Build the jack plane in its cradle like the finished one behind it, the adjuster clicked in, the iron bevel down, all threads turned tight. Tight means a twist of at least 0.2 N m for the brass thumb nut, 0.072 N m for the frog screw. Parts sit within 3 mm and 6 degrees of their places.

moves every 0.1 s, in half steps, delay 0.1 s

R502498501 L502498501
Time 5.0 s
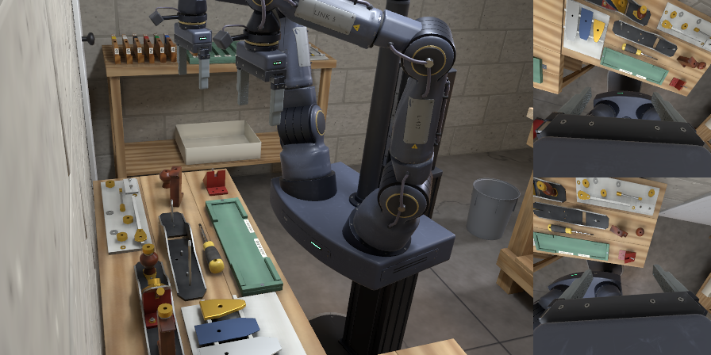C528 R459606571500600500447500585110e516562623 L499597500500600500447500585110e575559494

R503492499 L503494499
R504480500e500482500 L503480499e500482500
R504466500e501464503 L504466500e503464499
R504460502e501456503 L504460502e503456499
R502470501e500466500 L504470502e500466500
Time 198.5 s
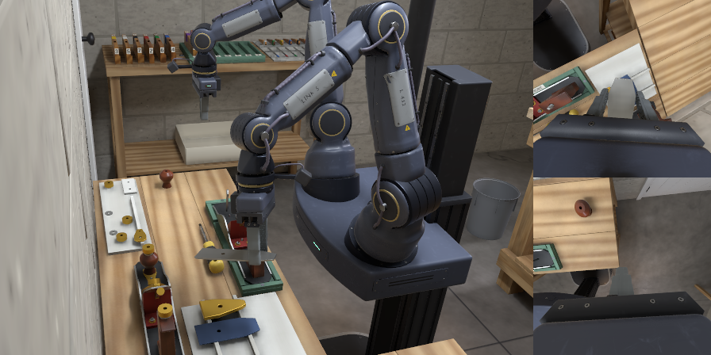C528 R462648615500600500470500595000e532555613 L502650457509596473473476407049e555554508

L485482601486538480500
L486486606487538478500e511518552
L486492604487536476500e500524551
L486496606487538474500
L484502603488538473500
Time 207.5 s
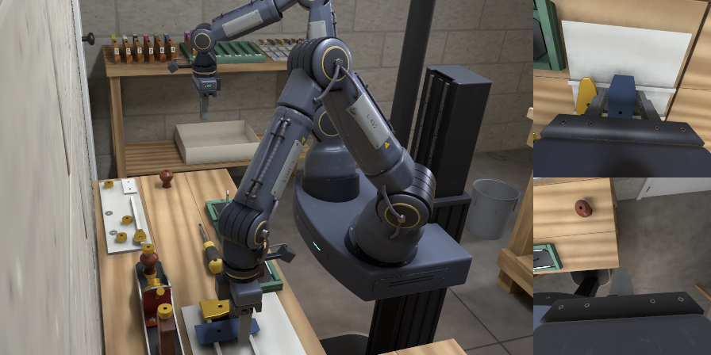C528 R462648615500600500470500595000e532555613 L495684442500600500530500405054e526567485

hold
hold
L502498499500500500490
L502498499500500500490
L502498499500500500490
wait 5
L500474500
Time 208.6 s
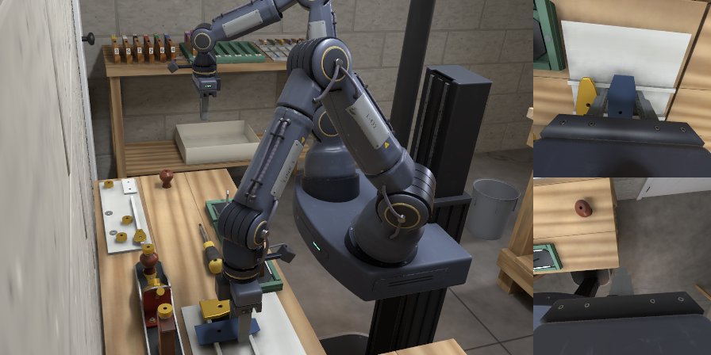C528 R462648615500600500470500595000e532555613 L495684442500600500530500405049e526567485

L501446502500502500500
L502422509496510499500
L502410519491522496500
L499412541481538492500
L498418561476550486500
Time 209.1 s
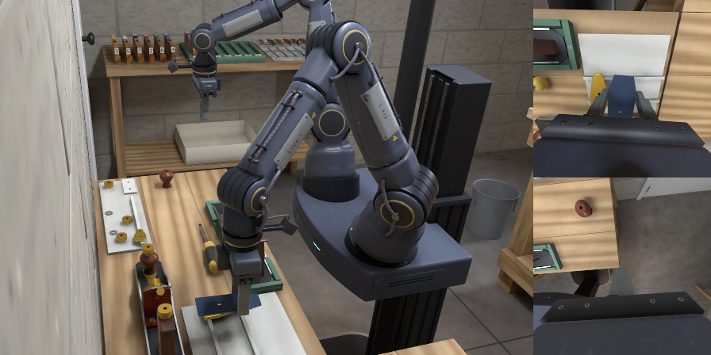C528 R462648615500600500470500595000e532555613 L495667445501600495520495402049e535561491

L499432582475556484500
L500446590477552482500
L498460598480550481500e544500574
L497468600482546479500
L496476604483544477500
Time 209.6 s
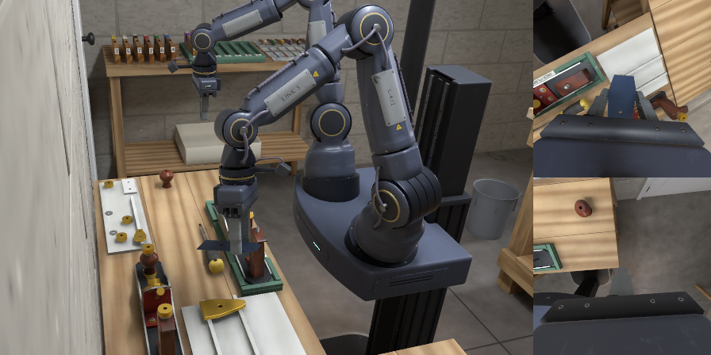C528 R462648615500600500470500595000e532555613 L494653468509596472471476407049e549557513

L496482606483542477500
L498490606485542476500
L498496604486542474500
L497504602486542472500
L496510604484542470500
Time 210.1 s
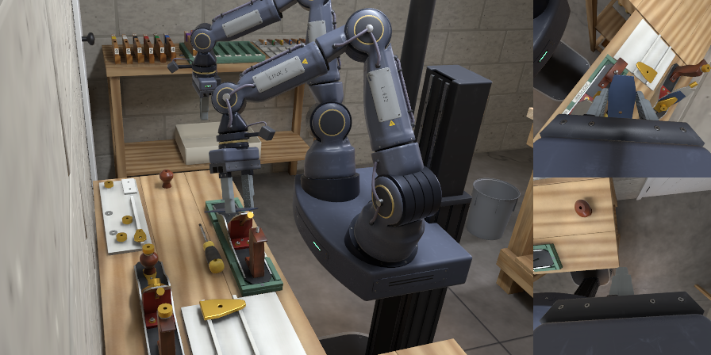C528 R462648615500600500470500595000e532555613 L493650495515587453433474430049e554563529

L497518602484544463500
L498528596485544459500
L500544580487540460500
L501556558488534464500
L503554521492520480500
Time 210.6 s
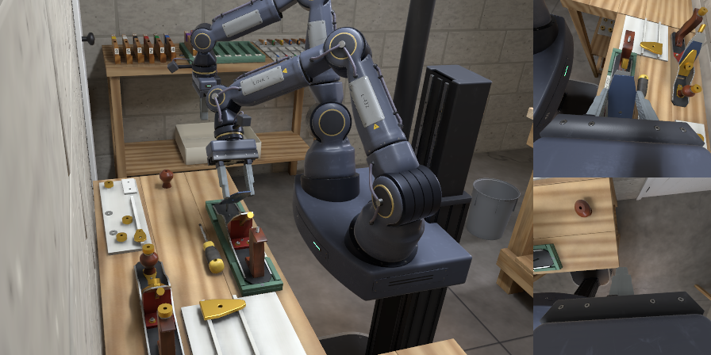C528 R462648615500600500470500595000e532555613 L491658520521573435407495464049e548576544

L508544494
L508524485502500500500
hold
hold
L502498499
